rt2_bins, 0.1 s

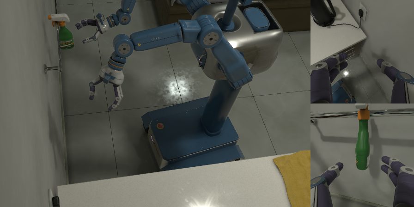R 649 -380 59, 97 5 -25, 6 -100 3, 91, tips 0 -54 145, 12 53 147, -12 53 147. L 705 223 317, 44 38 -81, 72 -69 7, 69, tips 0 44 146, 12 -43 147, -12 -43 147. Camera 903 986 1508, -27 -49 -83, -93 34 11

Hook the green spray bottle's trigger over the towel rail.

0 128 128 128 128 128 128 70 128 128 128 128 128 128 128 128 128 128 128 128 128 128 128 113 128 128 128 128 128 128 128 128 128
